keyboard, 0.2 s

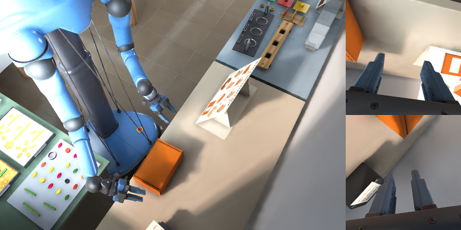R -178 1364 332, 91 38 -15, 38 -66 65, 28. L -47 1377 763, 56 77 -32, 50 0 87, 60. Base. Camera 1507, -2 87 49, 100 2 0

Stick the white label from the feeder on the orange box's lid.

R> a4 f7 s30 i11 e13 l7
